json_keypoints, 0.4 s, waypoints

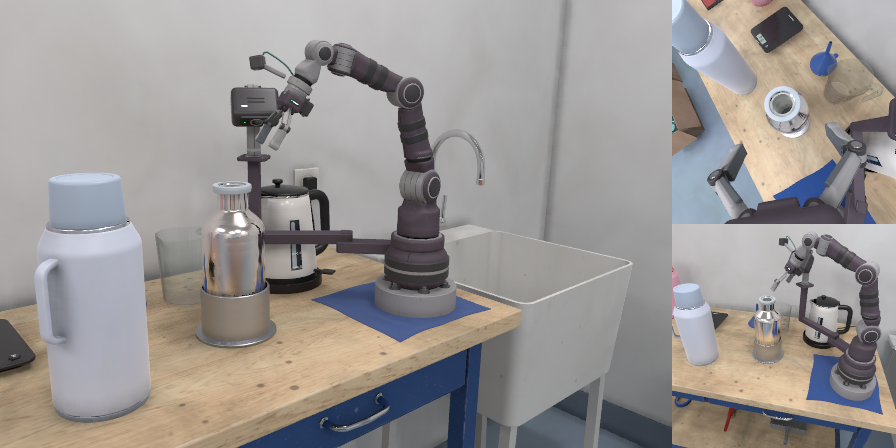R 164 -284 344, 22 -48 -85, -91 -42 0, 92. Camera 1220 -70 458, -97 -8 -23, -8 100 1
{"arm": {"points": [137.2, -226.5, 445.9, 214.6, -260.5, 344.0, 113.0, -307.6, 344.1]}}

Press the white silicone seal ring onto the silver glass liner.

{"done": true}
